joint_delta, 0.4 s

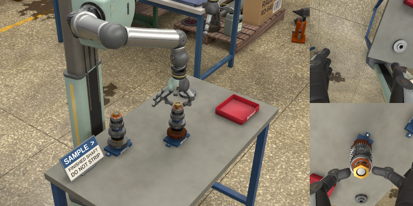R joints 109 40 -116 104 -73 11 -46, 526 -224 1004, 0 1 -100, -95 -32 0, 40, tips 0 -30 129, 23 102 129, 0 28 131, -23 102 130. L joints 141 64 -135 113 -85 20 -139, 453 402 1105, 0 0 -100, 0 -100 0, 126, tips 0 76 145, 23 -74 147, 0 -74 147, -23 -74 147. Torso joints 791. Base. Camera 1087 -1655 2048, -35 75 -56, 91 43 0

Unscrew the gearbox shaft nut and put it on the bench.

R508493489497505509999501t500500500i500500500m500500500r500500500 L500500500499500500499500 B500500500
